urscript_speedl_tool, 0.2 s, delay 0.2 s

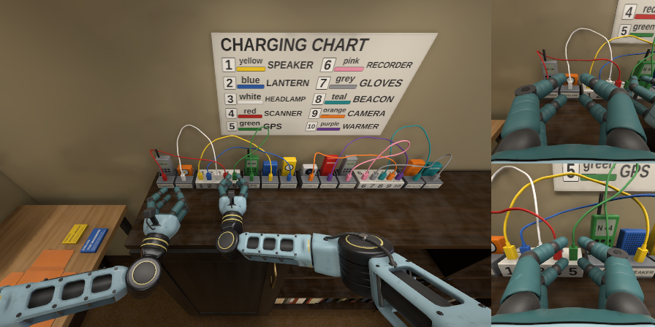R -39 504 451, -1 -4 100, 100 -2 1, 13, tips 19 -15 131, 19 14 131, -19 14 131, -19 -15 131. L -215 461 358, -1 1 100, 100 0 1, 18, tips 19 17 131, 19 -17 131, -19 -17 131, -19 17 131. Base. Head 0 43. Camera 572, 0 68 73, 100 0 0

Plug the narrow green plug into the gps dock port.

speedl(in_tool([0.024, 0.000, -0.165, 0.00, 0.00, 0.00]), a=5) # right
rq_move(225) # right
set_thumb([0.000, 0.000, 0.000]) # right
set_index([0.000, 0.000, 0.000]) # right
set_middle([0.000, 0.000, 0.000]) # right
set_ring([0.000, 0.000, 0.000]) # right
speedl(in_tool([0.000, 0.000, 0.000, 0.00, 0.00, 0.00]), a=5) # left
rq_move(213) # left
set_thumb([0.000, 0.000, 0.000]) # left
set_index([0.000, 0.000, 0.000]) # left
set_middle([0.000, 0.000, 0.000]) # left
set_ring([0.000, 0.000, 0.000]) # left
set_base([0.000, 0.000, 0.00])
set_head([0.00, 0.00])
